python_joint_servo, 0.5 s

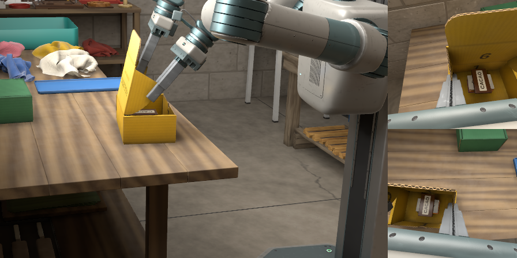R joints 126 28 -115 119 92 -69 91, 590 -112 150, 39 -2 -92, -6 -100 -1, 2. L joints 106 26 -97 131 62 -93 109, 583 76 125, 65 3 -76, 7 -100 1, 2. Torso joints 532. Base. Camera 816 1655 549, -20 -93 -30, -98 20 3
right.servo_j([2.205, 0.496, -2.014, 2.070, 1.598, -1.202, 1.584])
right.gripper.move(0.002)
left.servo_j([1.847, 0.458, -1.696, 2.282, 1.082, -1.621, 1.905])
left.gripper.move(0.002)
torso.move(0.532)
base.move(0.000, 0.000, 0.000)

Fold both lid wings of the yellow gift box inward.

right.servo_j([2.195, 0.473, -2.080, 2.355, 1.139, -1.254, 2.033])
right.gripper.move(0.000)
left.servo_j([1.770, 0.372, -1.857, 2.451, 0.685, -1.834, 2.149])
left.gripper.move(0.000)
